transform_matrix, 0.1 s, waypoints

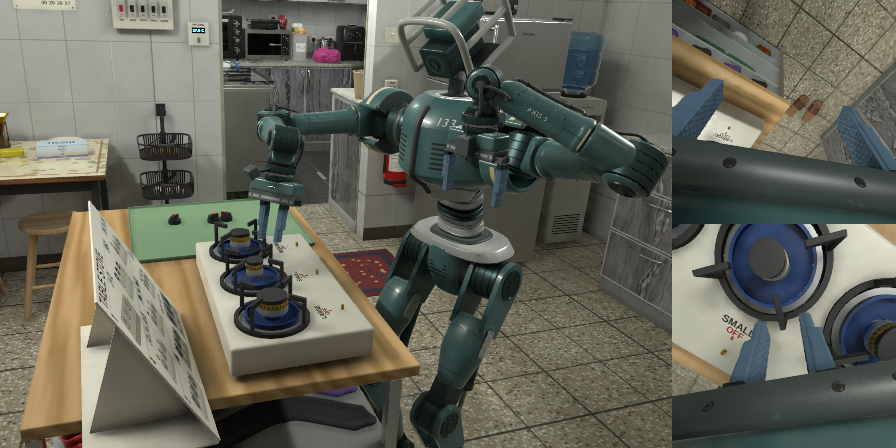R 536 -51 149, 25 12 -96, 43 -90 0, 30. L 289 284 297, 0 0 -100, 1 100 0, 110. Base. Camera 1191 970 632, -60 -72 -35, -78 62 4
right matrix: 0.866 0.433 0.250 0.536 0.417 -0.901 0.118 -0.051 0.276 0.002 -0.961 0.149; gripper: 0.030
left matrix: -1.000 0.007 0.001 0.289 0.007 1.000 0.005 0.284 -0.001 0.005 -1.000 0.297; gripper: 0.110
base: 0.000 0.000 0.000

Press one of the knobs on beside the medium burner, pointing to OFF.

right matrix: 0.866 0.433 0.249 0.522 0.416 -0.902 0.118 -0.116 0.276 0.002 -0.961 0.159
left matrix: -1.000 0.000 0.000 0.290 0.000 1.000 -0.002 0.284 0.000 -0.002 -1.000 0.297
base: 0.000 -0.001 0.000
